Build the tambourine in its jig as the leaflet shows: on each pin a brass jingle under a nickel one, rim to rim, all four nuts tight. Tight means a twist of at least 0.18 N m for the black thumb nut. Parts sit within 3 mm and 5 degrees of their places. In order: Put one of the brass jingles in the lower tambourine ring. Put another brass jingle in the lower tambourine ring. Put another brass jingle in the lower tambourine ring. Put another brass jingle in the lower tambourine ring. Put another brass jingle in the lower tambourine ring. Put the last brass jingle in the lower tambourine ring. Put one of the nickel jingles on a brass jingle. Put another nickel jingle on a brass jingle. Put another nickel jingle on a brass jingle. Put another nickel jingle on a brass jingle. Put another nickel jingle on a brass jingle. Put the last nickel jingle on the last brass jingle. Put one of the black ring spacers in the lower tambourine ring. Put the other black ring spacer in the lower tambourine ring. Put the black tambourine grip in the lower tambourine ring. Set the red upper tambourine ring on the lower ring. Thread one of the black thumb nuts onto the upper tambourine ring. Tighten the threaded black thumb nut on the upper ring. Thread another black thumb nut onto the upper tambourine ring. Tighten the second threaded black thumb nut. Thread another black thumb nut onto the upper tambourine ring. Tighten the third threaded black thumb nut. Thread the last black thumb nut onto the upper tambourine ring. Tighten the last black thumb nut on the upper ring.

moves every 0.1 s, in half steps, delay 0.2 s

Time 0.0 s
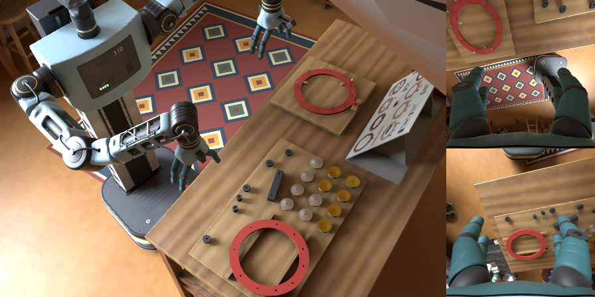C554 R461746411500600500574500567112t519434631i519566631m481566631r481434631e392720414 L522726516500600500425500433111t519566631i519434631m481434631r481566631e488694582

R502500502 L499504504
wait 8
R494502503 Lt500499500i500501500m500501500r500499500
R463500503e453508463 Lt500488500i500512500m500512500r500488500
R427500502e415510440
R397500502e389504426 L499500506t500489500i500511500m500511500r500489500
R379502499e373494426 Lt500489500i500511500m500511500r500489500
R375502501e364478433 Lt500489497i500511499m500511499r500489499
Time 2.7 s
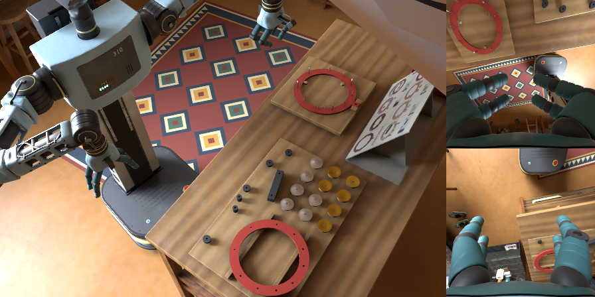C554 R400746410501600500574499567112t519434631i519566631m481566631r481434631e329711398 L522726516500600500426500433032t519524609i519476609m481476609r481524610e487694582

hold
hold
Lr500501500
hold
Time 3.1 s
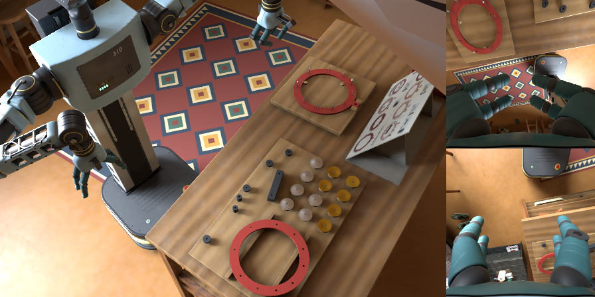C554 R393746410500600500574500567112t519434631i519566631m481566631r481434631e323711400 L522726516500600500426500433028t519523609i519478609m481478609r481522609e487694582

R499500504
L501504506
R501500506 L501504508
L501504510
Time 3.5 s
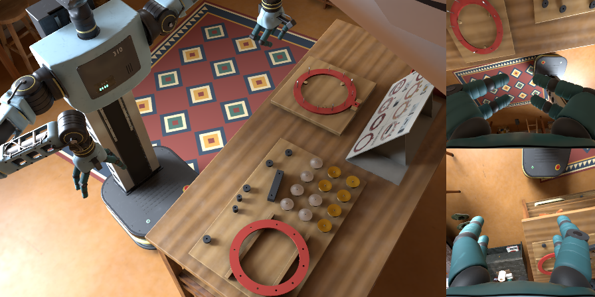C554 R393746410500600500574500567112t519434631i519566631m481566631r481434631e323711400 L522726516500600500425500433030t519523609i519477609m481477609r481523609e487694582

hold
hold
hold
hold
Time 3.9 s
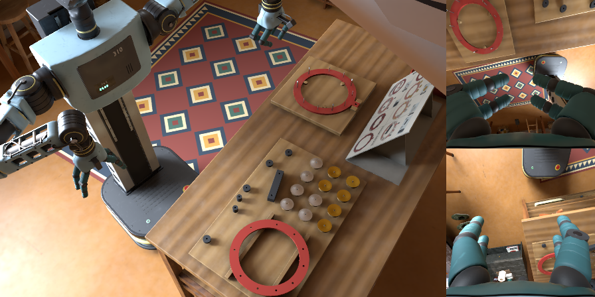C554 R393746410500600500574500567112t519434631i519566631m481566631r481434631e323711400 L522726517500600500425500433030t519523609i519477609m481477609r481523609e487694582

B500501498
B502503491
B506507478
B509512464
B512517451
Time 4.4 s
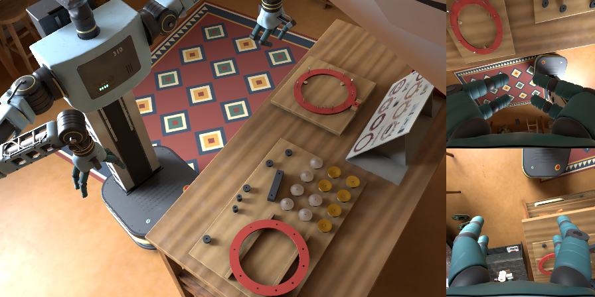C554 R392746410500600500575500566112t519434631i519566631m481566631r481434631e322711400 L522726516500600500425500434030t519523609i519477609m481477609r481523609e489695581

B515520440
B518523431
B520526424
B520527420
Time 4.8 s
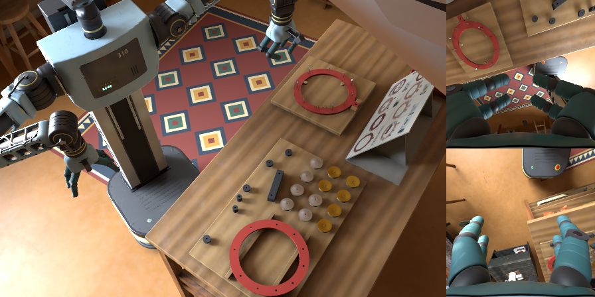C554 R387746410500600500583500556112t519434631i519566631m481566631r481434631e316711409 L529726498500600500417500444030t519523609i519477609m481477609r481523609e504695567

B520526421
B520524424
B519523430
B516520438
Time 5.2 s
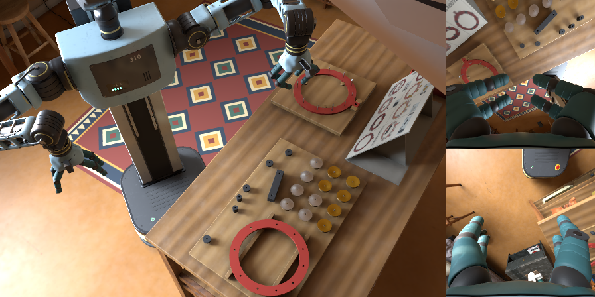C554 R376746411500600500593500536112t519434631i519566631m481566631r481434631e305711428 L534726465500600500407500464030t519523609i519477609m481477609r481523609e525695539

B514517448
B510513460
L487494518 B506509474
L496500514 B503504488
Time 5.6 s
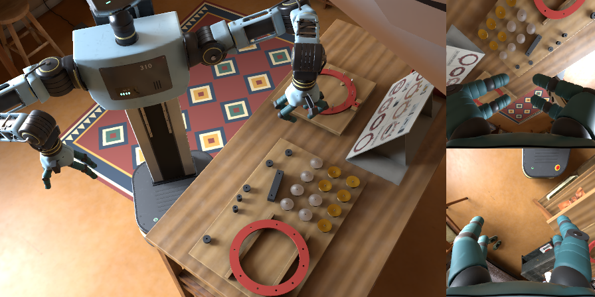C554 R369746413499600500598500518112t519434631i519566631m481566631r481434631e299711445 L535727436500600501402500482030t519523609i519477609m481477609r481523609e538695513

hold
L503506510
hold
hold
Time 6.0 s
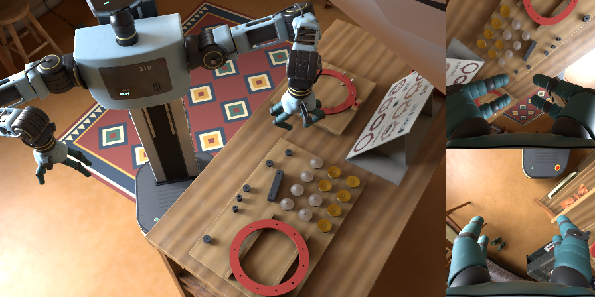C554 R366746415500600500599500514112t519434631i519566631m481566631r481434631e299711449 L532726430500600500401500487030t519523609i519477609m481477609r481523609e541696505

hold
L501502510
hold
hold
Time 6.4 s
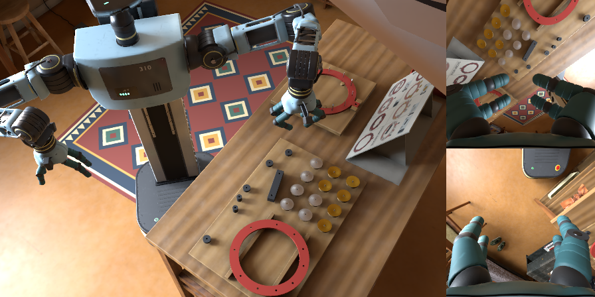C554 R366746414500600500599500514112t519434631i519566631m481566631r481434631e299711449 L532726431500600500401500487030t519523609i519477609m481477609r481523609e541697505

hold
R497506504 L499506508
R497518504e510520485 L499518508e493490489
R497536504e510538485 L499536508e493508489
R499552504e510552485 L499552508e493524489
R500556502e510558485 L501558508e493528489
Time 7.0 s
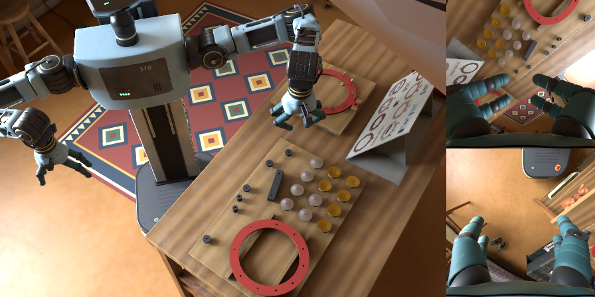C554 R366748415500600500599500514112t519434631i519566631m481566631r481434631e299712449 L532727431500600500401500487030t519523609i519477609m481477609r481523609e541697505

R500548502e510552485 L501550508e491520491
Re508538485
R497516504 L499516510
hold
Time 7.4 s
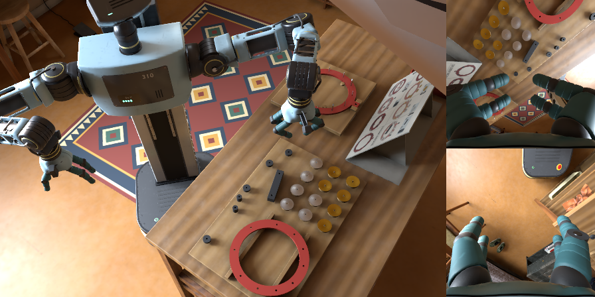C554 R366756414500600500599500514112t519434631i519566631m481566631r481434631e299719449 L533735430500600500401500487030t519523609i519477609m481477609r481523609e541705505

hold
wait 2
L503504508
L517508508498498502500
L543516510495498505500e500500498
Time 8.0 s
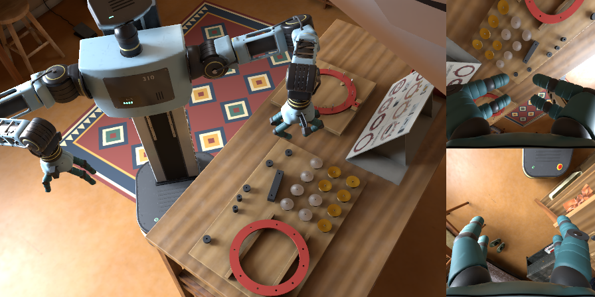C554 R366757415500600500599500514112t519434631i519566631m481566631r481434631e299722449 L532736431500600500401500487030t519523609i519477609m481477609r481523609e541707505

L575532510491498509500e505524507
L602540506485500508500e500504516
L624580509486502510500e500506516
L634610508489506509500e503526505
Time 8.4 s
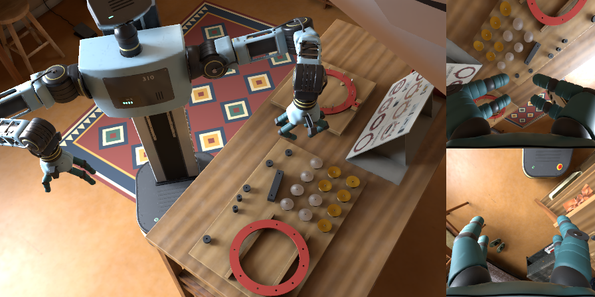C554 R366757414500600500599500514112t519434631i519566631m481566631r481434631e299722449 L537738430498600498401498486030t519523609i519477609m481477609r481523609e542711506

L632640506491512507500e510562483
R500500502 L618654496494520501500e510598455
L593662483499530496500e510618429
L569654471503538490500e502618411
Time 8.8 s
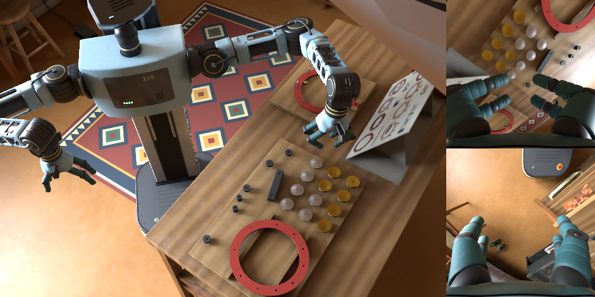C554 R366757415500600500599500514112t519434631i519566631m481566631r481434631e299722449 L557751429491599491401490489030t519523609i519477609m481477609r481523609e542713509

L546634462508544485500e493598404
L530604458511544481500e488570399
L522574461511540479500e487542405
L514546470508532483500
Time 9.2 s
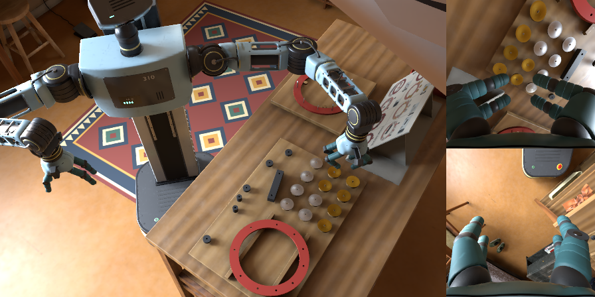C554 R366757414500600500599500514112t519434631i519566631m481566631r481434631e299722449 L571775425490599493401491506030t519523609i519477609m481477609r481523609e543727500

L508526483506522487500
hold
L500506500
hold
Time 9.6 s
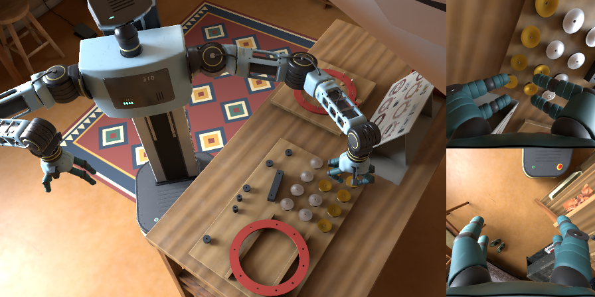C554 R366757414500600500599500514112t519434631i519566631m481566631r481434631e299722449 L575784419498600500403498524030t519523609i519477609m481477609r481523609e542732491

hold
hold
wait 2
L495500505
L493500505
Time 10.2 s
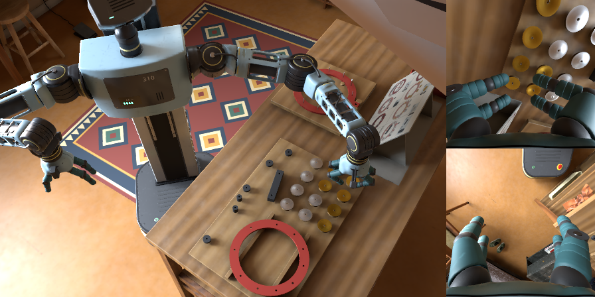C554 R366757414500600500599500514112t519434631i519566631m481566631r481434631e299722449 L575785418500600501404500526030t519523609i519477609m481477609r481523609e542732490

hold
L494500503
hold
hold
L495526503498500500500
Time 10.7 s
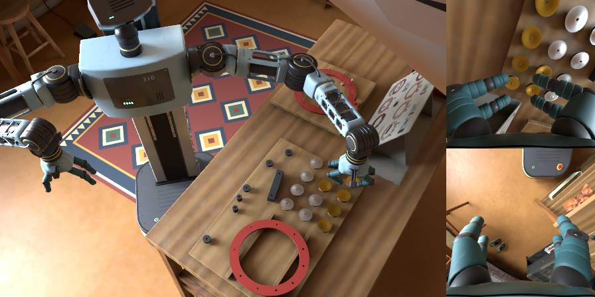C554 R366757414500600500599500514112t519434631i519566631m481566631r481434631e299722449 L575785418500600501403500526030t519523609i519477609m481477609r481523609e542732490

L495550503
L495572505498498500500
L495574505
L497556506
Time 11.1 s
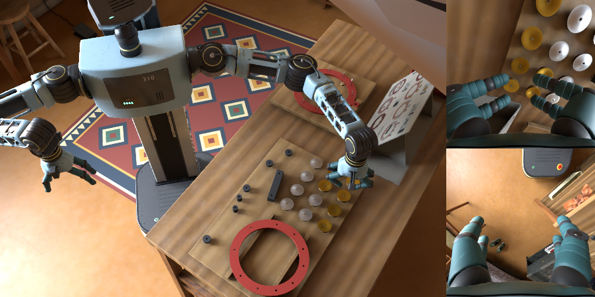C554 R366757414500600500599500514112t519434631i519566631m481566631r481434631e299722449 L575789418500600500403500526030t519523609i519477609m481477609r481523609e541733490

hold
L497514506
hold
hold
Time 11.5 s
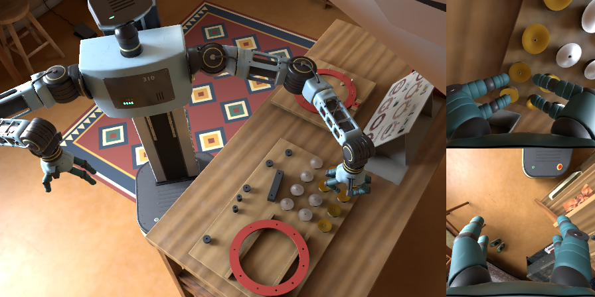C554 R366757414500600500599500514112t519434631i519566631m481566631r481434631e299722449 L575797418500600500403500525030t519523609i519477609m481477609r481523609e541735490

hold
L496508499
L497518495
L497524495
L496528499
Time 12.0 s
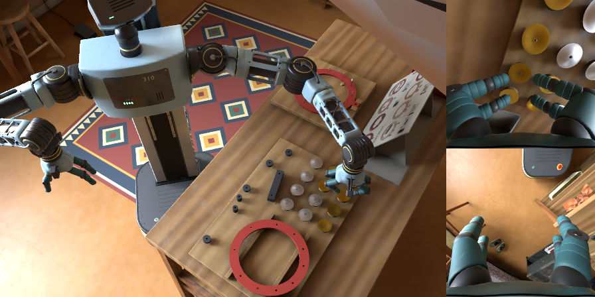C554 R366757414500600500599500514112t519434631i519566631m481566631r481434631e299722449 L574798418500600500403500525030t519523609i519477609m481477609r481523609e541735490

L496536501
L495542503
L497538506
L497528506
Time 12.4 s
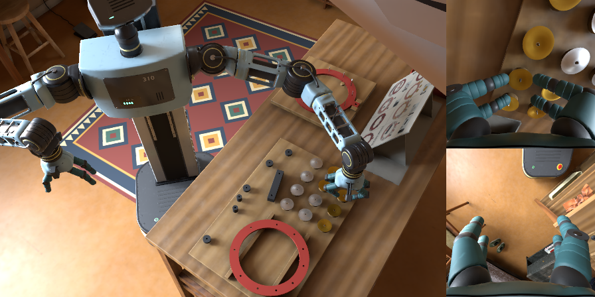C554 R366757414500600500599500514112t519434631i519566631m481566631r481434631e299722449 L574803417500600500403500525030t519523609i519477609m481477609r481523609e540737488

L497516506
hold
hold
hold
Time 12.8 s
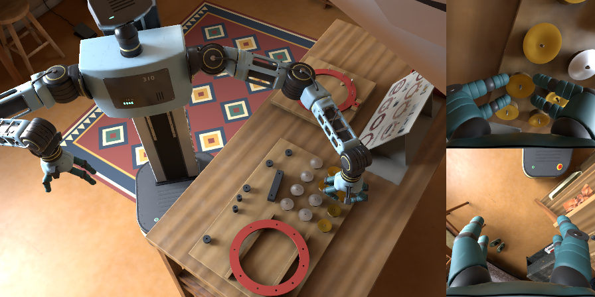C554 R366757414500600500599500514112t519434631i519566631m481566631r481434631e299722449 L574807417500600500403500525030t519523609i519477609m481477609r481523609e540739487

Lt500494500i500506500m500506500r500494500
Lt500496500i500503499m500503499r500497500
Lt500497499i500504498m500504498r500496499
Lt500495500i500505500m500505500r500495500
hold
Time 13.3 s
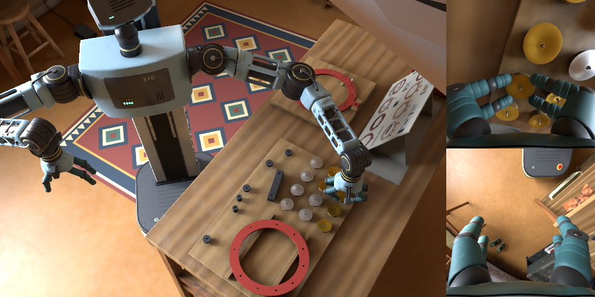C554 R366757414500600500599500514112t519434631i519566631m481566631r481434631e299722449 L574807417500600500403500525022t519519609i519480609m481480609r481520609e540739487

Lt500495501i500504501m500504501r500496501
Lt500499500i500501500m500501500r500499500
Lt500497498i500504498m500504498r500497498
L495498505i500505497r500496497
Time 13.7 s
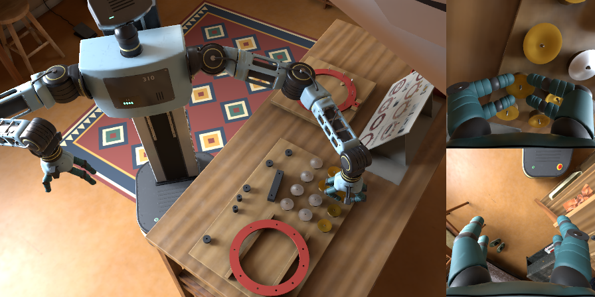C554 R366757414500600500599500514112t519434631i519566631m481566631r481434631e299722449 L574807417500600500403500525015t519515610i519484610m481484610r481516610e540739487

L495478505r500496498
L497452510
L495420524
L494404546500502500500
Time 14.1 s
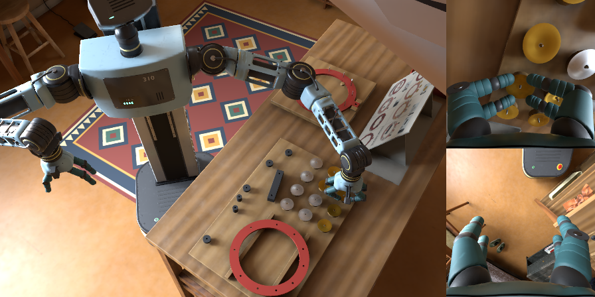C554 R366757414500600500599500514112t519434631i519566631m481566631r481434631e299722449 L574806417500600500403500525015t519515609i519484610m481484609r481515609e540739488

L491414578
L489434608500502500500
L494462632500502500500
L500482643
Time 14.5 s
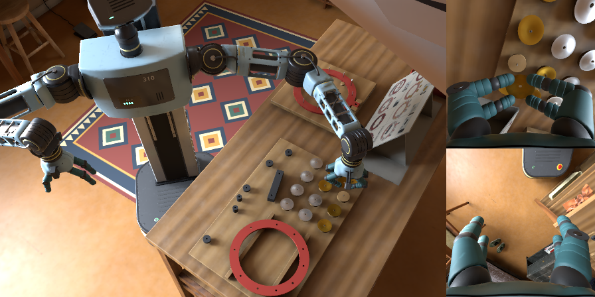C554 R366757414500600500599500514112t519434631i519566631m481566631r481434631e299722449 L574793424500600499403501526014t519515609i519484610m481484609r481515609e542732495

L510492647500502502500
L520498646e477432576
L528498645
L534500646502502502500
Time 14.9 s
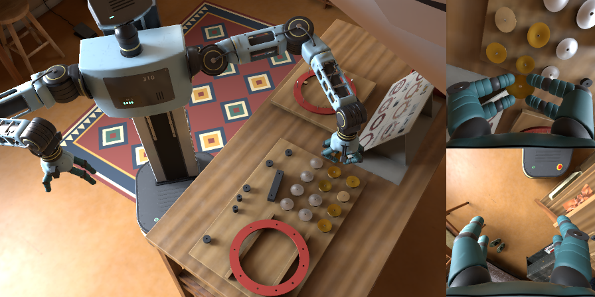C554 R366757415500600500599500514112t519434631i519566631m481566631r481434631e299722449 L574789444501600499404501527014t519515609i519485609m481484609r481515609e541716513

L541500645
L543500643
L547500640500502500500
L547500640500502500500
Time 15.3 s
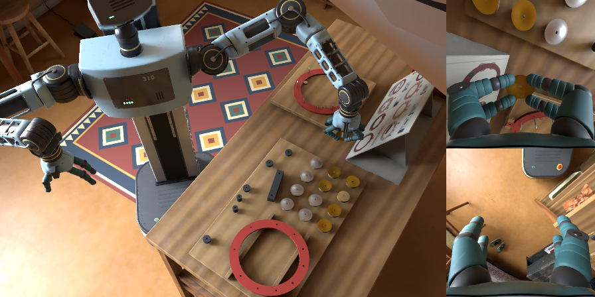C554 R366757414500600500599500514112t519434631i519566631m481566631r481434631e299722449 L580789466500600499404500528013t519515609i519485609m481484609r481515609e536706525

L549500640
L550500638
L550500638502502500500
L550502638
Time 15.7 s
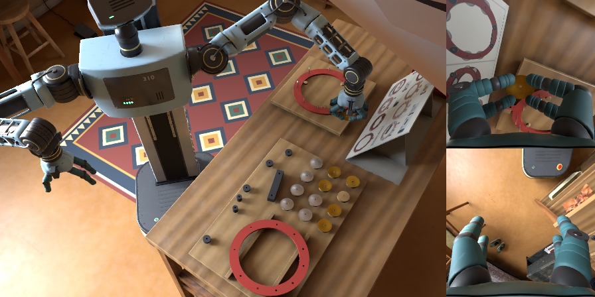C554 R366757414500600500599500514112t519434631i519566631m481566631r481434631e299722449 L587789488500600499404500529013t519515609i519485609m481485609r481515609e532702533

L550506638
L548514632500502498500
L541526615
L532534591
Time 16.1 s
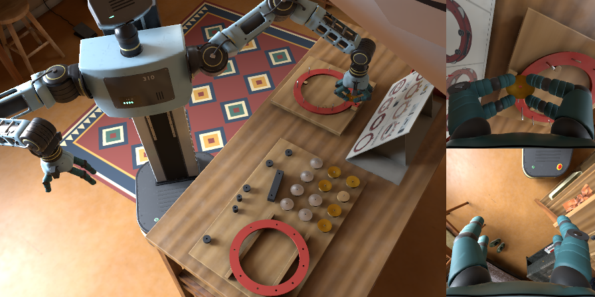C554 R366757414500600500599500514112t519434631i519566631m481566631r481434631e299722449 L595790509499600499405500530013t519514609i519485609m481485609r481515609e529704537

L520528557
L510518530
hold
hold
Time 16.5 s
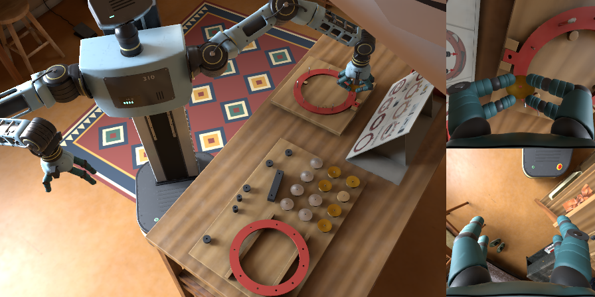C554 R366757415500600500599500514112t519434631i519566631m481566631r481434631e299722449 L600794522500600499405500530013t519514609i519485609m481485609r481515609e530709538

hold
L499510504
L499522504
L500532502
L500538502
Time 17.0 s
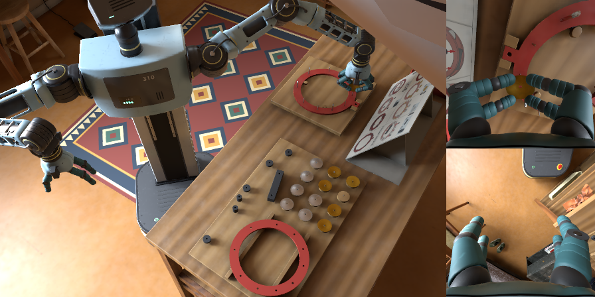C554 R366757414500600500599500514112t519434631i519566631m481566631r481434631e299722449 L601795523500600499405500530013t519514609i519485609m481485609r481515609e531710538

L500540502
L500540502
L500532502
L498524502
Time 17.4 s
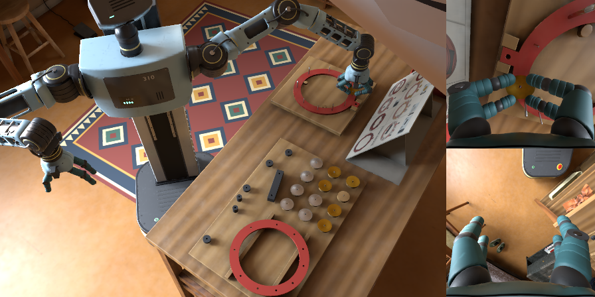C554 R366757414500600500599500514112t519434631i519566631m481566631r481434631e299722449 L601800523500600499405500530013t519514609i519485609m481485609r481515609e532712537

hold
hold
hold
L500502502
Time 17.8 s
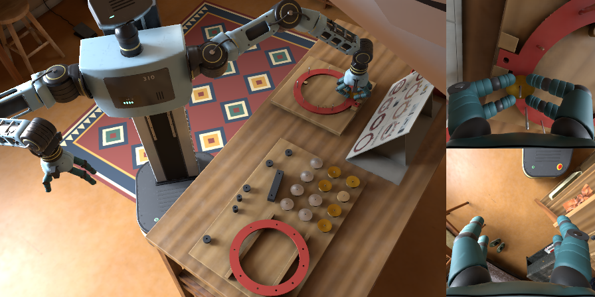C554 R366757414500600500599500514112t519434631i519566631m481566631r481434631e299722449 L601804523500600499405500530013t519514609i519485609m481485609r481515609e533714536

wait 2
Li500503498
Lt500500499i500500499m500501499r500500499
Lt500505500i500495500m500496500r500505500
Lt500508500i500492500m500492500r500508500
Lt500508501i500492501r500508501
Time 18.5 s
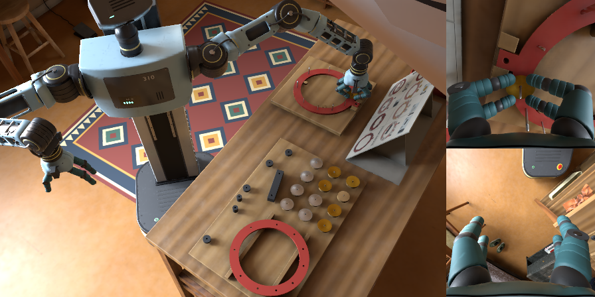C554 R366757414500600500599500514112t519434631i519566631m481566631r481434631e299722449 L601805523500600499405501530013t519515608i519485608m481485609r481515609e533715536

Lr500505500
hold
Li500499500
L498496502
L498470502
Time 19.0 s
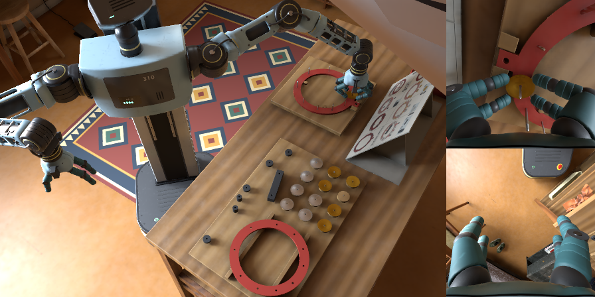C554 R366757414500600500599500514112t519434631i519566631m481566631r481434631e299722449 L601805523500600499405501530030t519523609i519477609m481477609r481523609e533715536

L495442495
L482420469500500500500
L466418437
L452436407
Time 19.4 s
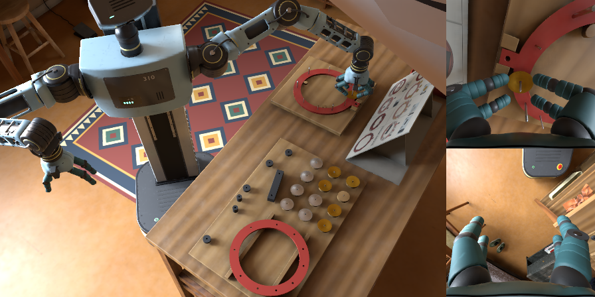C554 R366757414500600500599500514112t519434631i519566631m481566631r481434631e299722449 L601800523500600499405501530030t519523609i519477609m481477609r481523609e532713537

L441460385500498502500
L437480374
L433492368
L431498367498498500500
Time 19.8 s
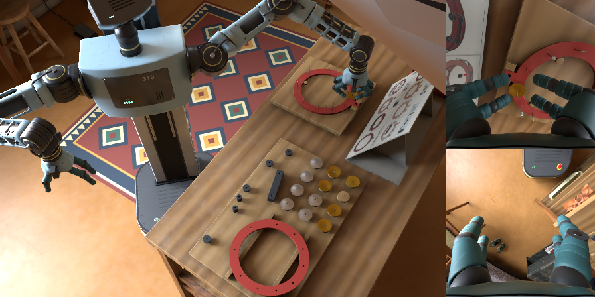C554 R366757414500600500599500514112t519434631i519566631m481566631r481434631e299722449 L594790509501600500405501530030t519523609i519477609m481477609r481523609e529704539

L431500367
L434502366498498500500
L438502364
L444502361498498502500
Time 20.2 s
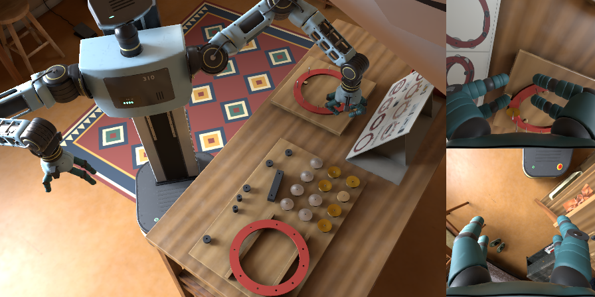C554 R366757414500600500599500514112t519434631i519566631m481566631r481434631e299722449 L584789488501600500404501529030t519523609i519477609m481477609r481523609e529701535

L453502360
L465500358
L479500358498498500500
L505502359
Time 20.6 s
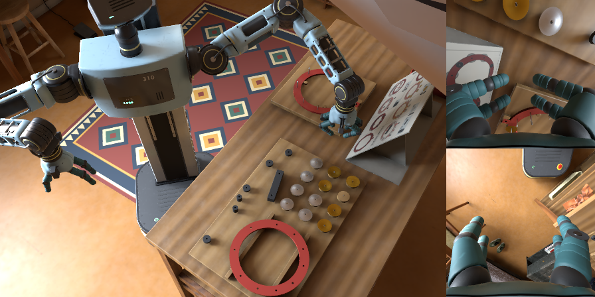C554 R366757414500600500599500514112t519434631i519566631m481566631r481434631e299722449 L576789466500600500404500528030t519523609i519477609m481477609r481523609e534703528

L527508364
L544526375498496500500
L549550392
L537572422
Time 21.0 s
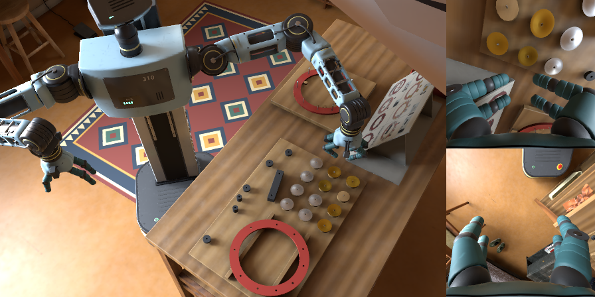C554 R366757414500600500599500514112t519434631i519566631m481566631r481434631e299722449 L577789443500600500404500527030t519523609i519477609m481477609r481523609e541714514

L523582453500498498500
L507564481
L501538496
hold
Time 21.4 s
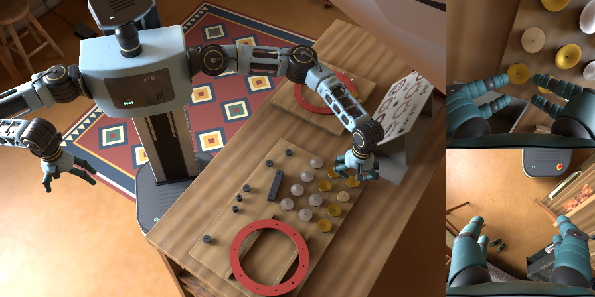C554 R366757414500600500599500514112t519434631i519566631m481566631r481434631e299722449 L584799430499600500403499525030t519523609i519477609m481477609r481523609e543731498

hold
hold
hold
L499514506
